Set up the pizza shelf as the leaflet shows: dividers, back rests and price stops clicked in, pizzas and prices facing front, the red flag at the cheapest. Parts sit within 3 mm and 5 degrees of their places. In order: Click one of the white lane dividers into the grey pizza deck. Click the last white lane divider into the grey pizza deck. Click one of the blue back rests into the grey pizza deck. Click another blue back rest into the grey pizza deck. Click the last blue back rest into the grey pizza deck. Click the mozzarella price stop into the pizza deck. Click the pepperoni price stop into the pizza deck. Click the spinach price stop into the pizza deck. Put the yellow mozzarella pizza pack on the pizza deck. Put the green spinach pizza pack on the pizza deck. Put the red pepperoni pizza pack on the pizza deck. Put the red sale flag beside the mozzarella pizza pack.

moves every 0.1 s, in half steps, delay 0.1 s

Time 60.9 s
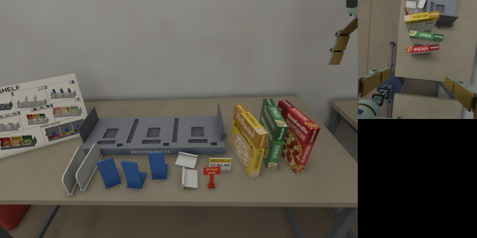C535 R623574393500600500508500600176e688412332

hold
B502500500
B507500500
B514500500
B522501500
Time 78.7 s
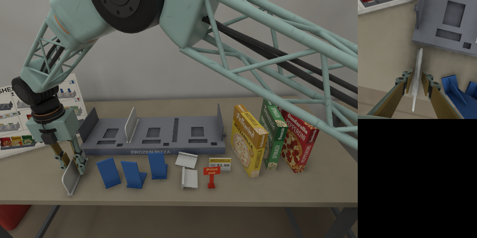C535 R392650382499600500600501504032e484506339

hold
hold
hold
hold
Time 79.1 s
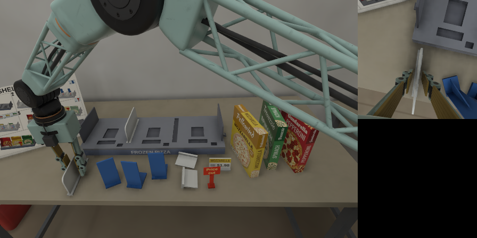C535 R391651383499600500600501504032e484506339

R502500499500500500468
hold
hold
hold
hold
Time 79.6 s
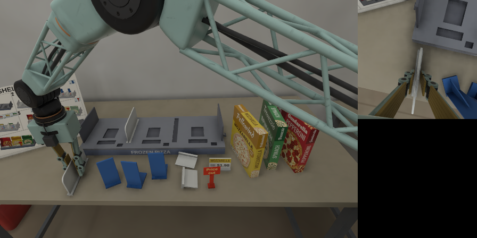C535 R392650382499600500600501504006e484506339

hold
hold
hold
R500498500
R498486501
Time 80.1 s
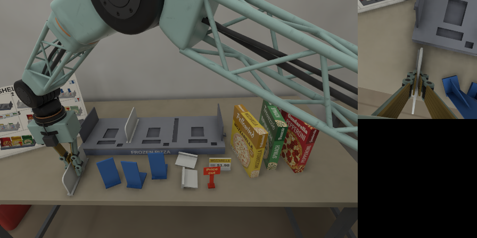C535 R392651382499600500600501504003e484506339

R500468500
R500436500
R500412500
R505394504
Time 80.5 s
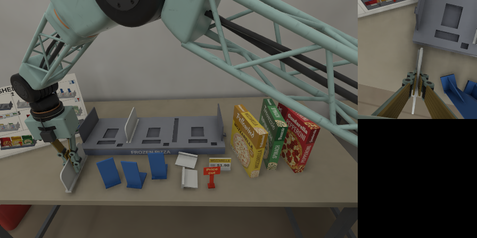C535 R391641382498600500600502504003e487499337

R515392507
R531396517498502497500
R549406529
R570432542499502498500
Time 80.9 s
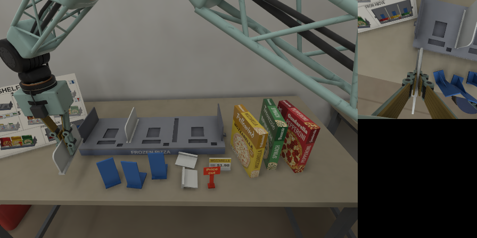C535 R396619385499600500600501503003e496486337

R586456550499504498500
R595484556
R597502559499502496500
R599514558
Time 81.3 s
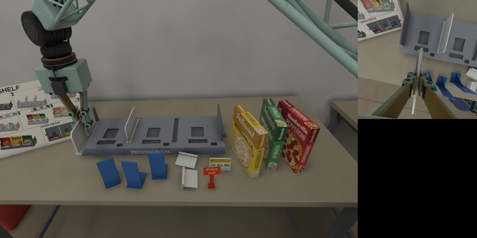C535 R414611396498600500600502501003e509475342

R597516557499502496500
R597518557501504497500
R597518557
R597518557
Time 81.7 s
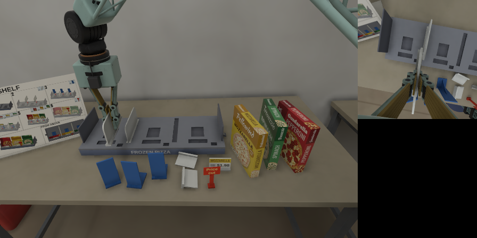C535 R435615408499600499600501499003e519469349

R597516557502502496500
R597516557
R599518558501504497500
R596518558
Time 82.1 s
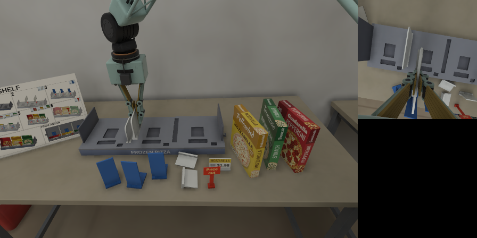C535 R456619420499600500600501498003e529465357

R597518557501502497500
R596520555502502496500
R591530554
R571550543501502497500
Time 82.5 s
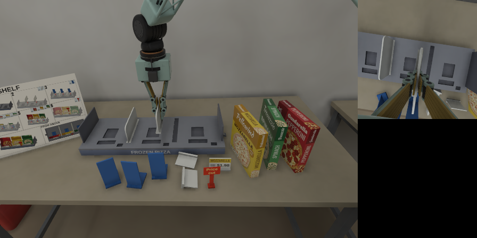C535 R474623430499600499600501496003e537464363

R552566530
R527562515
R509542506
R500518500
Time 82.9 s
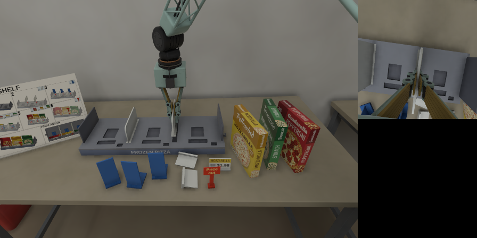C535 R486636438500600499600500495003e540470372

hold
hold
hold
R500510500
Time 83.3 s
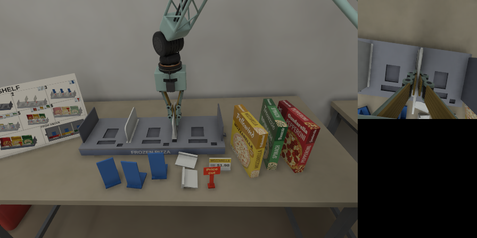C535 R486637438500600500600500495003e539470372

R499518498
R497522499501500502500
R500522500
R500522500
